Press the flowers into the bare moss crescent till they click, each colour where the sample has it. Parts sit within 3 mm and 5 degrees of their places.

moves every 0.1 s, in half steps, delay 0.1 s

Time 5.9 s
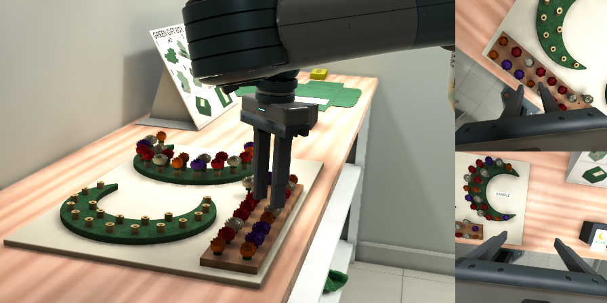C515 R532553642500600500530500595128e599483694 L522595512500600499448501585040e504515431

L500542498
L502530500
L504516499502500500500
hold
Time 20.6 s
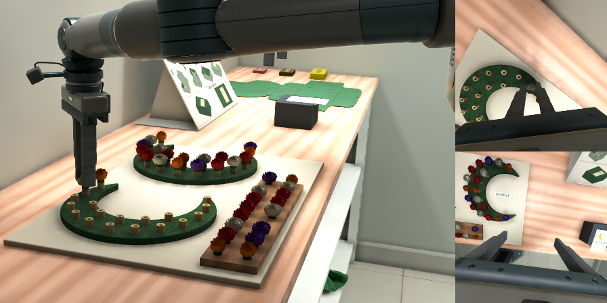C515 R532553642500600500530500595128e599483694 L438599544500600500451500587027e492517478

hold
L501496498500500500512
hold
hold
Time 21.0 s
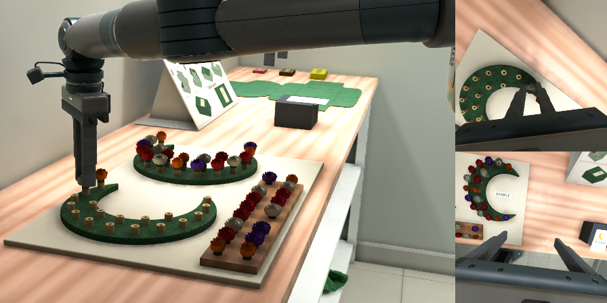C515 R532553642500600500530500595128e600482694 L439599544500600500451499587039e492517478

hold
L504494499
L505478497
L513460493
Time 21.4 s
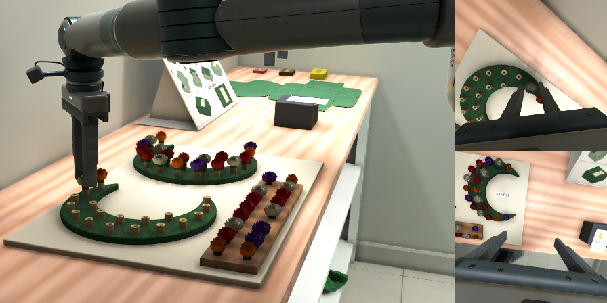C515 R532553642500600500530500595128e600482694 L439598544500600500451500587039e492517478

L536450478
L565454465
L594468449
L612484438
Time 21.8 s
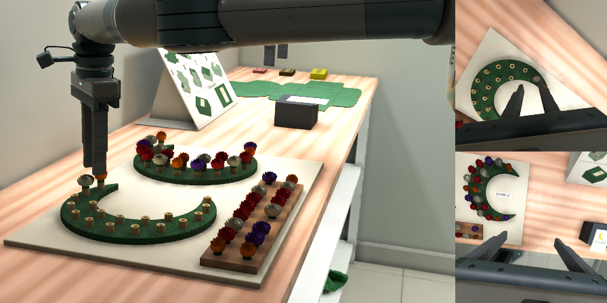C515 R532553642500600499530500595128e600483694 L445591540499600500451499587039e492513471

L621496434500500498500
L624498435
L626500435
L626500435e528496414
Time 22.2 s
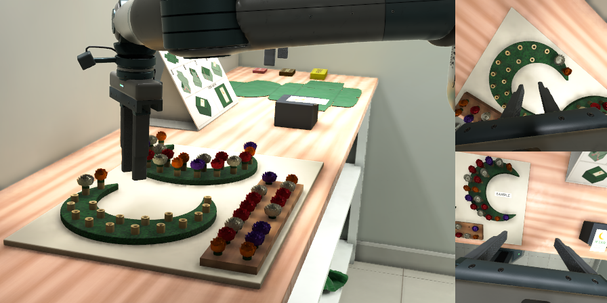C515 R532553642500600500530500595128e600483694 L465590530499600500451499587039e495511452

L626500435e530498418
L626500435e531494422
L625500433e533502429
L625500433e535504429
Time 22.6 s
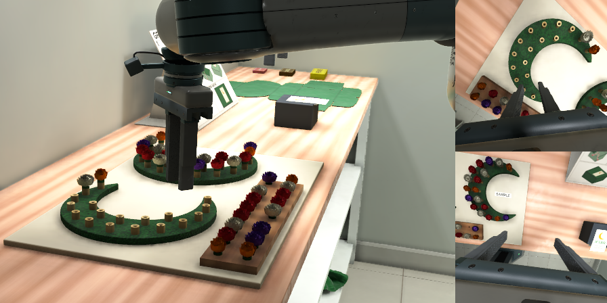C515 R532553642500600500530500595128e599482694 L486590519499600501451499587039e501511437

L624498435e536506433
L624502435e537508437
L613508442e534508446
L597514450
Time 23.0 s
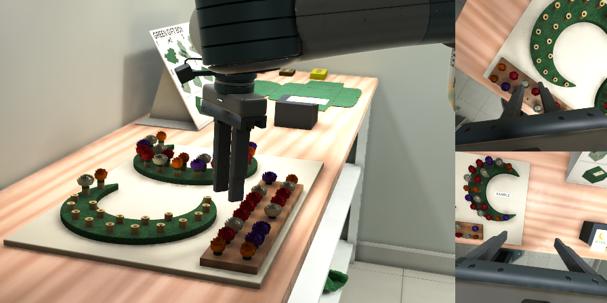C515 R532553642500600500530500595128e599483694 L507590507499600501451499587039e507511424

L568522466
L542528479
L520522491
L509512496
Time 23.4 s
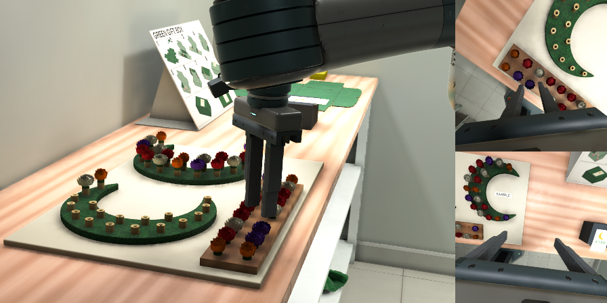C515 R532553642500600500530500595128e599482694 L518594502499600500451499587039e511514418

hold
hold
hold
L502518500
L501534498
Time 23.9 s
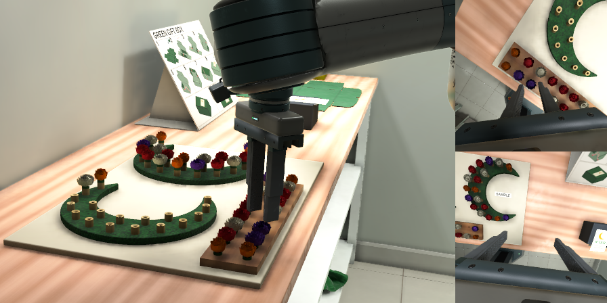C515 R532553642500600500530500595128e599482694 L519595501500600500451500587039e512515418

L501542498
L500534500
L502522500
hold
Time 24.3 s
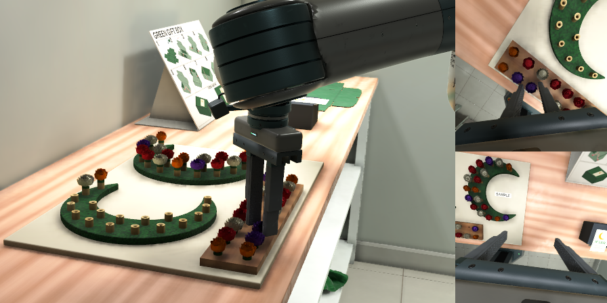C515 R532553642500600500530500595128e599482694 L519602501500600500450500587039e512518418

hold
L502498500500500500461
hold
hold
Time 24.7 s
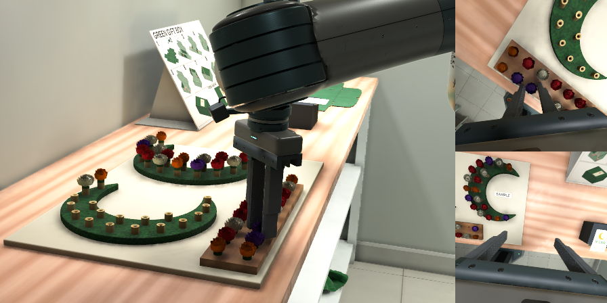C515 R532553642500600500530500595128e599482694 L519602501500600500450500587028e512519418

hold
L502496500
L502482500
L502464500
L502446500
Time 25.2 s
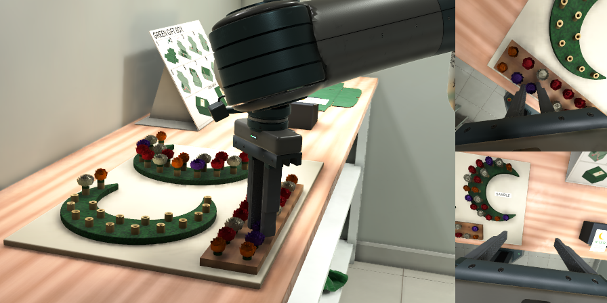C515 R532553642500600500530500595128e599482694 L519602501500600500451500587027e512519418

L496436501
L477432508500498500500e491460506
L449436519500496500500e484456517
L418452534500494500500
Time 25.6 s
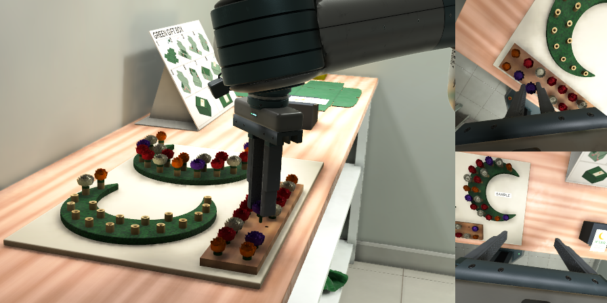C515 R532553642500600500530500595128e599482694 L517592502500600500450500587027e512513418

L393470542500492500500
L380486547500492500500
L376494546500492502500
L376498546500494502500e466496560
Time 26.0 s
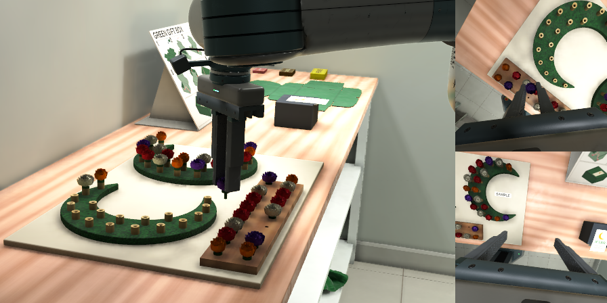C515 R532553642500600500530500595128e599483694 L501585508501600500447500585027e507509424

L376498546500494502500e464494569
L374498549500494502500
L374500549501494504500
L374498549501494504500
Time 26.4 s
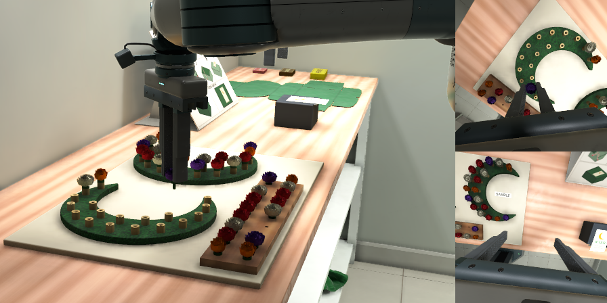C515 R532553642500600500530500595128e599483694 L479585517501600500444501583027e501508435

L374498547499492504500
L374498547
L376500546499492502500
L389500541500494502500
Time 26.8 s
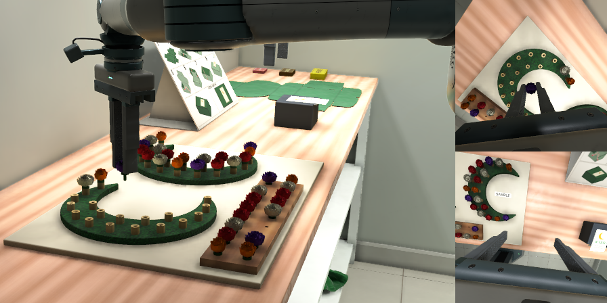C515 R532553642500600500530500595128e599483694 L460585524501600500441501580027e496509450

L404500535501494504500
L428500525501494504500
L451500517
L473500509
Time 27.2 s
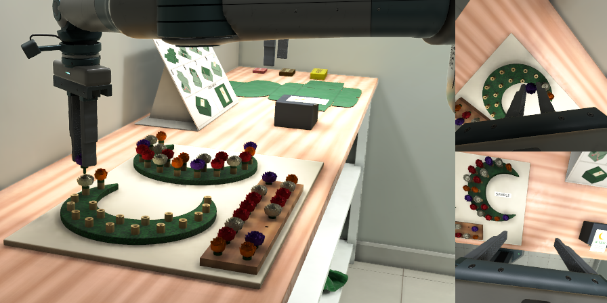C515 R532553642500600500530500595128e599483694 L439585532501600500437500578027e492510465

hold
hold
hold
hold
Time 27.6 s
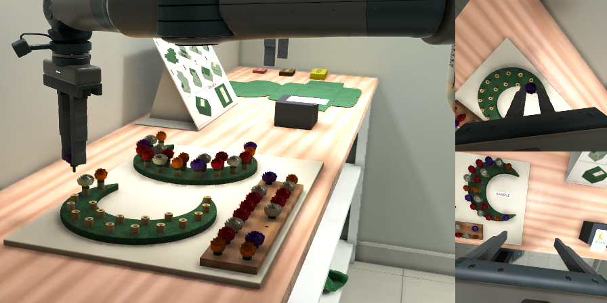C515 R532553642500600500530500595128e600483694 L436585533500600500436500577027e492510469

L501522498
L501546498
L501558498
L501552498
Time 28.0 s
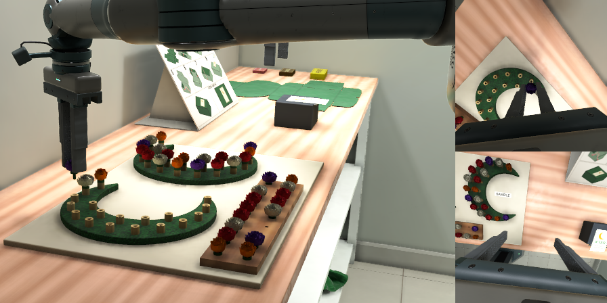C515 R532553642500600500530500595128e600483694 L436590533500600500437500577027e492512469

L501542498500498502500
L503536497
L501532498
L503532497500500500500
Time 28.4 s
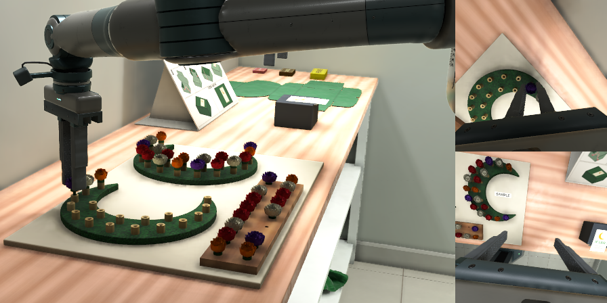C515 R532553642500600500530500595128e600483694 L435598533500600500436500577027e492516470

L501522498
hold
L501506498
L501496498
